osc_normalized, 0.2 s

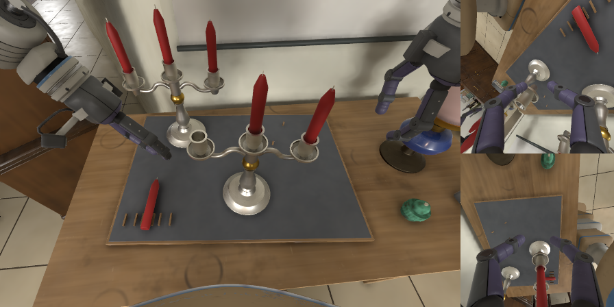R 345 -260 281, 0 0 -100, -99 11 0, 41, tips 0 -29 146, 0 29 147. L 331 127 222, -12 -55 -83, 57 64 -51, 33, tips 0 25 146, 0 -25 147. Base. Head -1 54. Camera 99 0 530, 59 -1 -81, -1 -100 0

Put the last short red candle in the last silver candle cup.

[-0.001, -0.003, 0.000, 0.000, 0.000, 0.000, 0.34, 0.000, 0.000, 0.000, 0.000, 0.000, 0.000, -0.010, 0.147, -0.296, 0.422, 0.307, 0.296, 0.46, 0.000, 0.000, 0.000, 0.000, 0.000, 0.000, 0.000, 0.000, 0.000, 0.000, 0.000]
